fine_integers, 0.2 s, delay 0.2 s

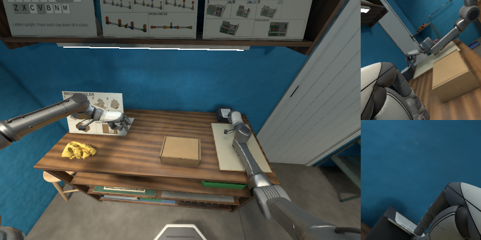R 815 -356 902, 72 -5 -69, 69 -5 72, 0, tips 17 42 133, 17 59 135, 7 49 68, -11 46 60. L 595 309 991, 6 -34 -94, -15 93 -34, 0, tips 22 -47 87, 19 -51 134, 7 -47 81, -11 -43 72. Base. Head 1 43. Camera 138 2 1505, 73 1 -69, 1 -100 0
81518,-35631,90226,17998,16751,7158,0,1730,4230,13290,1747,5939,13517,712,4902,6764,-1081,4622,6001,59538,30920,99143,-2483,30550,-5383,0,2241,-4728,8690,1873,-5060,13415,706,-4722,8069,-1107,-4321,7166,0,0,0,98,7531

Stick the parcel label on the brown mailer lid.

81297,-35559,91275,17995,16758,7145,0,1638,4975,13076,1974,4580,13013,708,4904,6756,-1078,4541,6070,59596,30912,99109,-2479,30542,-5383,0,2287,-4729,8701,1838,-5168,13480,708,-4723,8062,-1087,-4342,7212,8,1,1,87,7539
